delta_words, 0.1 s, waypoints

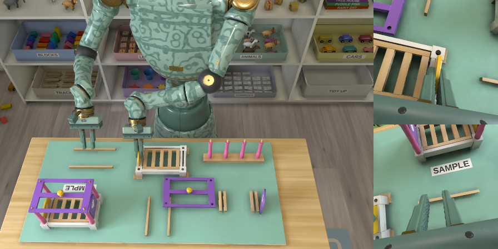R -392 1122 748, 0 82 -58, -100 1 1, 23. L -209 1195 752, -1 81 -59, -100 0 1, 5. Base. Camera 1273, -1 80 60, 100 2 0

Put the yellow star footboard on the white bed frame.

R right 0 cw 1 L down 6 tipaway 0 close 5 B500500500
